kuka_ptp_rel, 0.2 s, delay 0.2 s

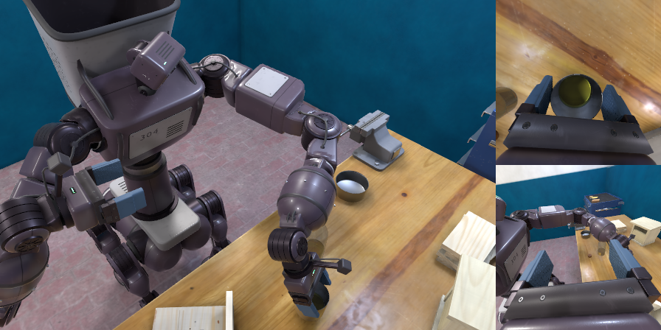R joints 49 56 23 128 -54 67 -23, 510 -224 419, 9 99 -8, 99 -8 6, 94. L joints 102 37 -78 81 -125 82 92, 796 36 80, 45 19 -87, 36 -93 -1, 79. Torso joints 140. Camera 1006 -371 895, -55 49 -68, 67 74 0

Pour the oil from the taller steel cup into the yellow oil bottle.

R: PTP_REL {A1 0.06, A2 0.01, A3 -0.04, A4 -0.03, A5 -0.02, A6 -0.01, A7 0.00}
L: PTP_REL {A1 2.76, A2 3.36, A3 2.65, A4 3.87, A5 3.98, A6 3.41, A7 -1.80}
L: GRIP(64.0)
